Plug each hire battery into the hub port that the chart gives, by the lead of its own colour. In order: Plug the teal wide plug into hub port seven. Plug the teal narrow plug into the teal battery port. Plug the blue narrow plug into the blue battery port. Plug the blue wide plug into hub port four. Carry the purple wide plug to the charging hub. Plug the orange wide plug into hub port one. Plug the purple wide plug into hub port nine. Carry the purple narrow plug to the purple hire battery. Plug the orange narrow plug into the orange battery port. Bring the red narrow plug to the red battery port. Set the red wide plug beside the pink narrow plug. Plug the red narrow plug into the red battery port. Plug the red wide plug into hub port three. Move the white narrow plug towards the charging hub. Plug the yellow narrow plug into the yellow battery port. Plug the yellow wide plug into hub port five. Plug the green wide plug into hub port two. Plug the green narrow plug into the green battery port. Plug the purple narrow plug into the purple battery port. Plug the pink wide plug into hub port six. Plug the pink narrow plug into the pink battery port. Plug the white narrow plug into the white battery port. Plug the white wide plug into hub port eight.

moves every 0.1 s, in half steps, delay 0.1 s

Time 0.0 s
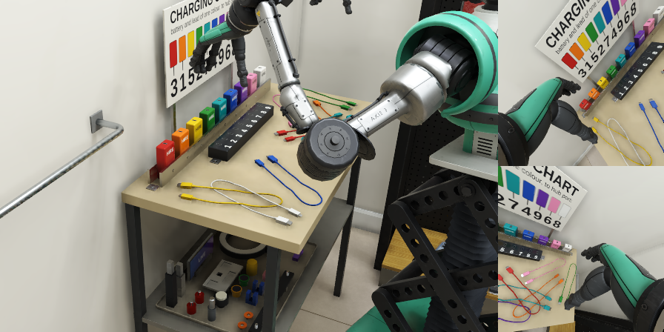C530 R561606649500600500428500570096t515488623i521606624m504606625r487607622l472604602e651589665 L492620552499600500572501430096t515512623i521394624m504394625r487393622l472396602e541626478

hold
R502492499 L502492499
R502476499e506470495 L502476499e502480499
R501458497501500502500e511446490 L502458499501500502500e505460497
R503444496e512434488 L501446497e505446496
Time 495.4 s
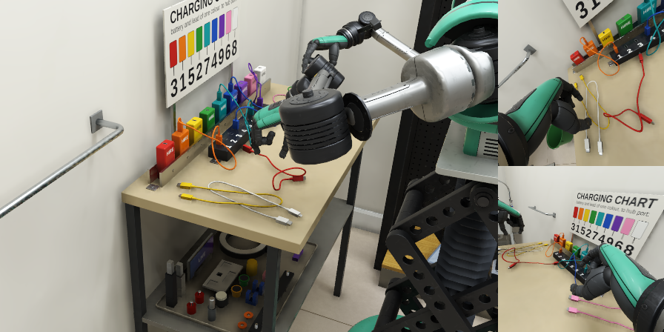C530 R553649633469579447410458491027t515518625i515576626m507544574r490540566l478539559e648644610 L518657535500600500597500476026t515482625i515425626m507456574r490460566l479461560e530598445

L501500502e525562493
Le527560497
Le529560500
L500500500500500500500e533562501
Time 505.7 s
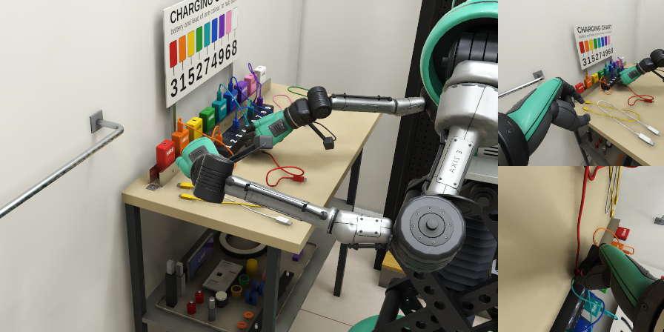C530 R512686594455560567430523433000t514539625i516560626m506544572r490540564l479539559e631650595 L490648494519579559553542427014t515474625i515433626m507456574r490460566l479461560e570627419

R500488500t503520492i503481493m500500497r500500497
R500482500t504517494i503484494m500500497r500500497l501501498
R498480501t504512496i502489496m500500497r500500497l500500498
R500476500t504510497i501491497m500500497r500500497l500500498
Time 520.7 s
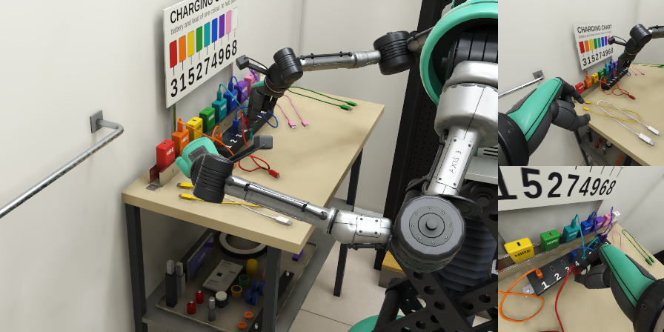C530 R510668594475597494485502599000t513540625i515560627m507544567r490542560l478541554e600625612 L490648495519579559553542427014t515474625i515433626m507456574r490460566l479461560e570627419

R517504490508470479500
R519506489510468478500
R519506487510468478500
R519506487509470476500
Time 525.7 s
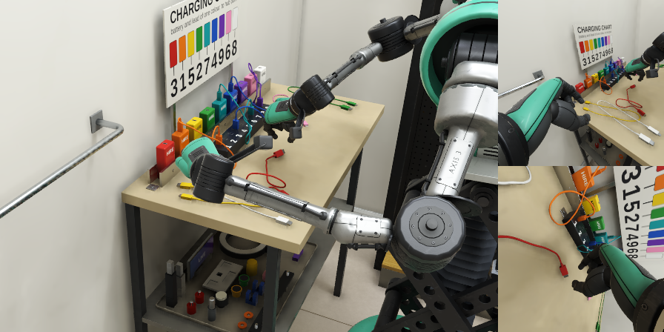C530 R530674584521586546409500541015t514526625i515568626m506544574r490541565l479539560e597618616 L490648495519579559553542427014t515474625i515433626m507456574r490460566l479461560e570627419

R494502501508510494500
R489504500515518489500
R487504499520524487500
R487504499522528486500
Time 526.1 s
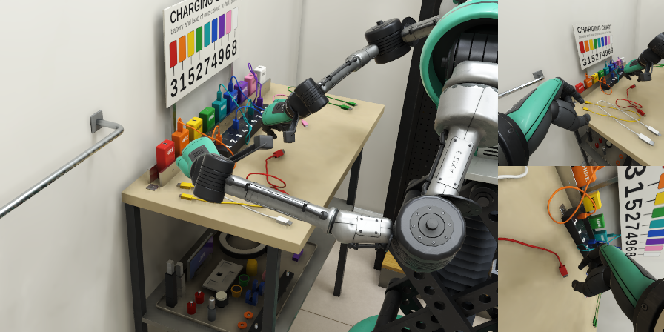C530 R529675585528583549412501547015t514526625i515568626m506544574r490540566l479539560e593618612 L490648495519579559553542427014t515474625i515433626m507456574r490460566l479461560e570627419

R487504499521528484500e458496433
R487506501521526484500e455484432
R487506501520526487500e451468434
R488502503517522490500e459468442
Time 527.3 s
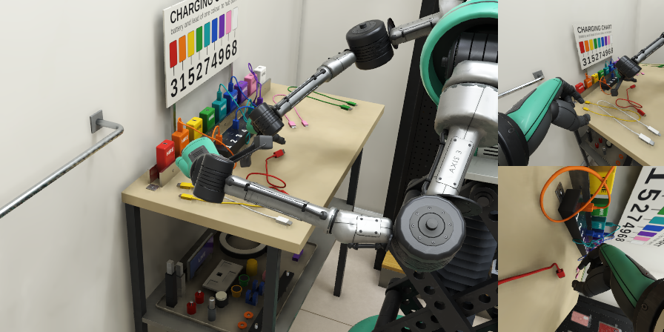C530 R525676585558562554432500573015t514526625i515568626m506544574r490540566l479539560e577613588 L490648495519579559553542427014t515474625i515433626m507456574r490460566l479461560e570627419

R501528506
R500522504
R499516503
R500514500
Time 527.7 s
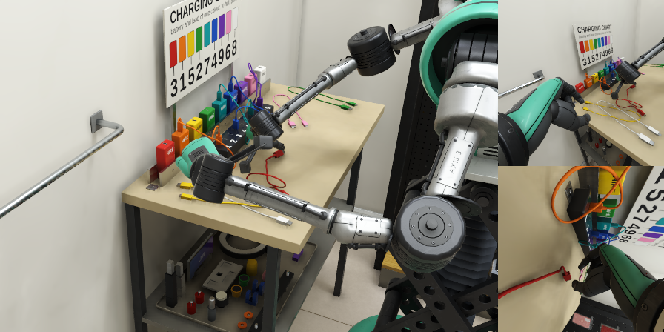C530 R525681586557562554431500573015t514526625i515568626m506544574r490540566l479539560e579616586 L490648495519579559553542427014t515474625i515433626m507456574r490460566l479461560e570627419

R498508501
R495502504
R493498510
R491498510
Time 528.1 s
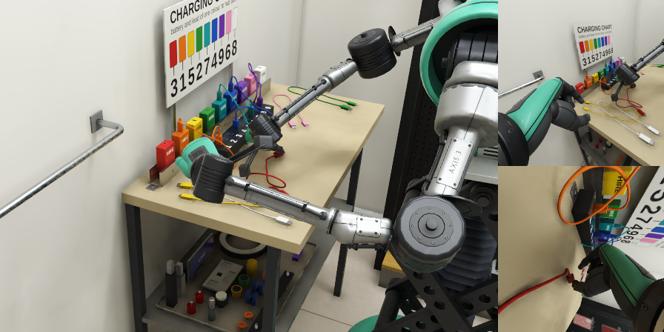C530 R524683587557562554431500573015t514526625i515568626m506544574r490540566l479539560e579617585 L490648495519579559553542427014t515474625i515433626m507456574r490460566l479461560e570627419

R491500510
R491502509
R491502509
R492504508
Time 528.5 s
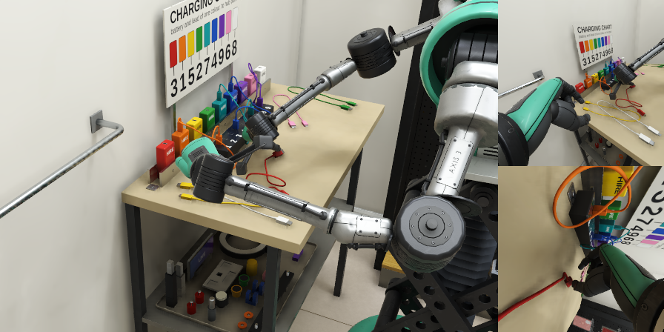C530 R523683589557562554431500573015t514526625i515568626m506544574r490540566l479539560e579617584 L490648495519579559553542427014t515474625i515433626m507456574r490460566l479461560e570627419

R492506508e506508493
R494504507e505510496
R499492503500498500500e503502507
R504478498
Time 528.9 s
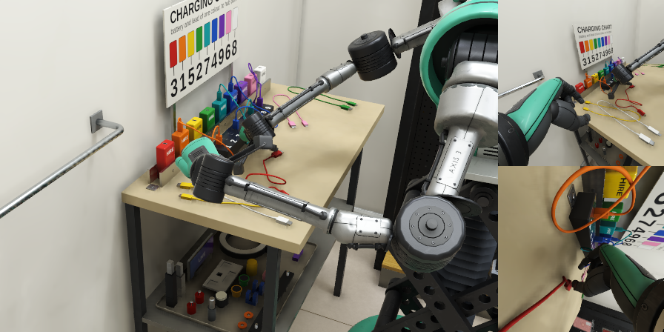C530 R521684590557562554431500573015t514526625i515568626m506544574r490540566l479539560e579618583 L490648495519579559553542427014t515474625i515433626m507456574r490460566l479461560e570627419

R512470488
R522470480
R522472475
R518478481e489470514
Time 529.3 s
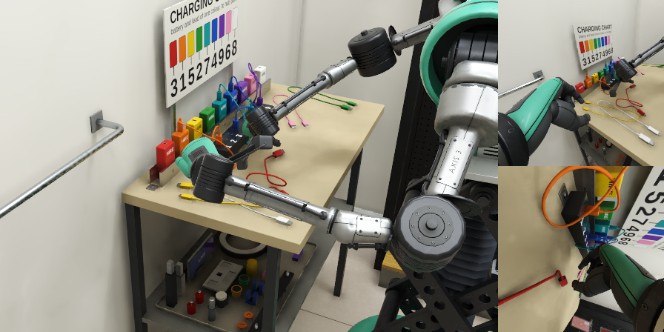C530 R523679588556562555430500572015t514526625i515568626m506544574r490540566l479539560e579617587 L490648495519579559553542427014t515474625i515433626m507456574r490460566l479461560e570627419

R510486489e484466507
Re491480504
R502500499
hold
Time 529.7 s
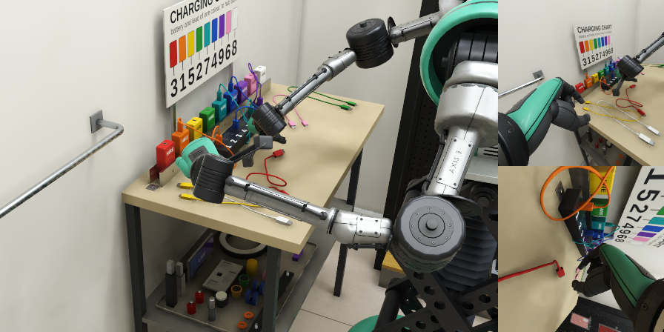C530 R526676585557562555431500572015t514526625i515568626m506544574r490540566l479539560e578612589 L490648495519579559553542427014t515474625i515433626m507456574r490460566l479461560e570627419

hold
R501506502494502496500t501499500
R501516502488504492500
R501526502482508488500
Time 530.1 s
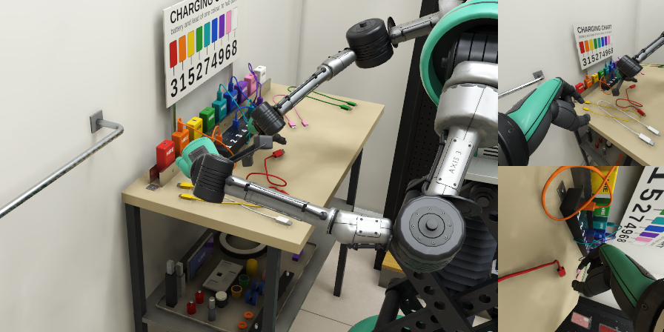C530 R526677585558562552431503573015t515526625i515568626m506544574r490540566l479539560e578613589 L490648495519579559553542427014t515474625i515433626m507456574r490460566l479461560e570627419

R502530499478508486500
R503528501484506488500
R503524501490504493500
R500518500495502498500
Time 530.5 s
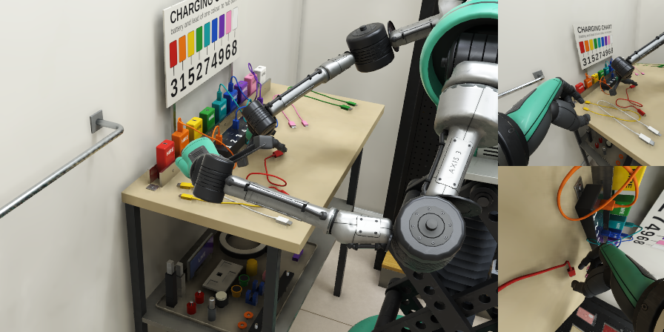C530 R526683585566562541436518575016t515525625i515568626m506544574r490540566l479539560e578614587 L490648495519579559553542427014t515474625i515433626m507456574r490460566l479461560e570627419

R500514500
R500510500
R500508500
R500504500
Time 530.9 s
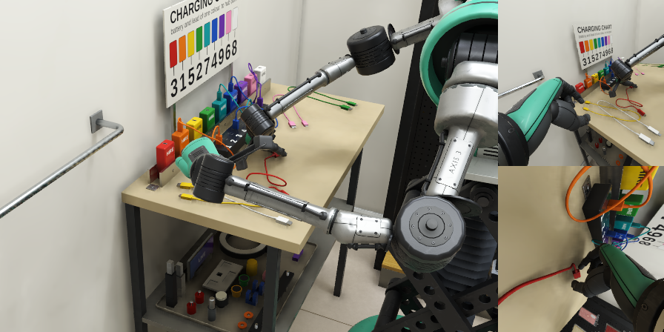C530 R527686585567563540437520575015t515525625i515568626m506544574r490540566l479539560e578616586 L490648495519579559553542427014t515474625i515433626m507456574r490460566l479461560e570627419

Ri500501500
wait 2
Rt500507499i501495500
hold
Ri501494500
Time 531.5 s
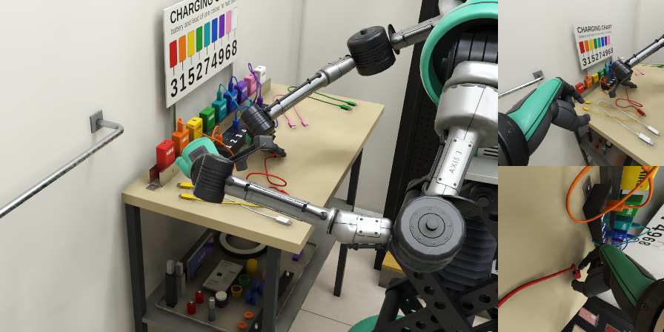C530 R526686585567563540437520575014t515527625i515567625m506544574r490540566l479539560e578616585 L490648495519579559553542427014t515474625i515433626m507456574r490460566l479461560e570627419

Rt500504500i501494500
Ri501494500
Rt500503500i501494500
Rt500504500i501494500
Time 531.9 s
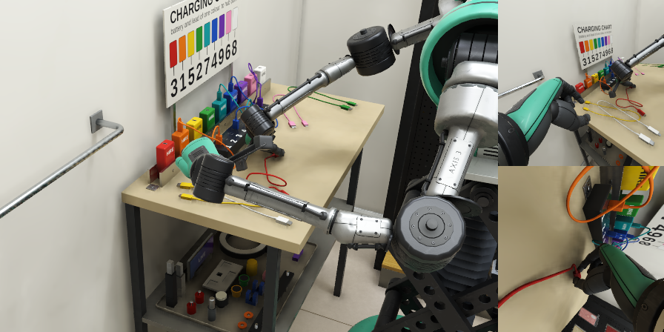C530 R526686585567563540437520575003t515533624i516560626m506544574r490540566l479539560e578616585 L490648495519579559553542427014t515474625i515433626m507456574r490460566l479461560e570627419

Ri501493500
Rt499500500i501495499
Rt500504498i501494497l500500499
Rt501509497i502491496m500500497r500500497l501500497
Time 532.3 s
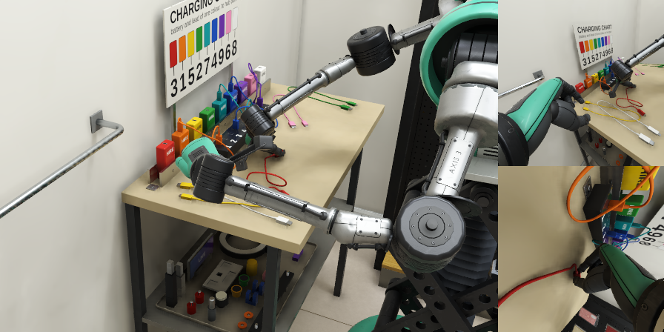C530 R526686585567563540437520575001t515533625i516555626m506544574r490540566l479539560e578616585 L490648495519579559553542427014t515474625i515433626m507456574r490460566l479461560e570627419

Ri501495497
R500496500t500506499i500497499m500500497r500500497l501500497
R500488500t500504499i500497499m500500497r500500497l500500498
R500482500m500500497l500501498
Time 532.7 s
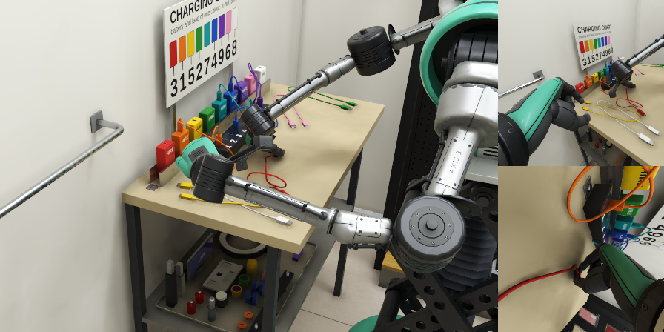C530 R527686585567563540437520575000t516536624i516556626m506544571r490540562l479539556e578616585 L490648495519579559553542427014t515474625i515433626m507456574r490460566l479461560e570627419

R500480500r500501498
R500484500
hold
hold
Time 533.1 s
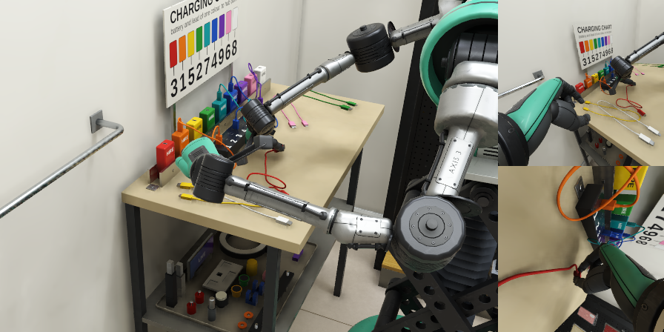C530 R526682585567563540437520575000t515535624i516556626m506544568r490541560l479540555e578615587 L490648495519579559553542427014t515474625i515433626m507456574r490460566l479461560e570627419

hold
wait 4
R503492503503498501500t501505498i501495498
R510484507506496504500m500500499l500500499
R516474512510490509500t501506498i501494498
